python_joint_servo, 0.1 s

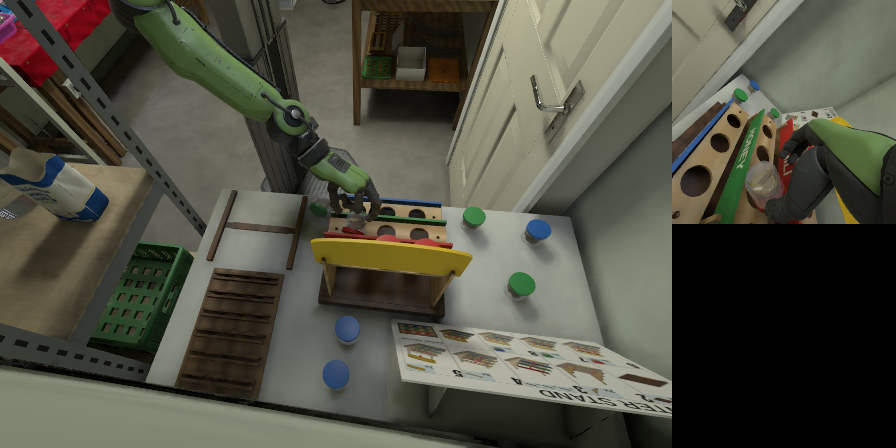R joints -37 75 90 -15 65, 397 -569 168, 17 -29 -94, 98 -1 18, 56, tips 15 11 124, 23 82 126, 6 82 125, -10 40 66. Torso joints 861. Base. Camera 511 -930 741, -21 48 -85, 95 32 -6
arm.servo_j([-0.653, 1.305, 1.573, -0.254, 1.126])
arm.gripper.move(0.056)
arm.move_thumb(0.015, 0.011, 0.124)
arm.move_index(0.023, 0.082, 0.126)
arm.move_middle(0.006, 0.082, 0.125)
arm.move_ring(-0.010, 0.040, 0.066)
torso.move(0.861)
base.move(0.000, 0.000, 0.000)

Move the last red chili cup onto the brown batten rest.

arm.servo_j([-0.643, 1.284, 1.587, -0.308, 1.206])
arm.move_ring(-0.010, 0.040, 0.065)
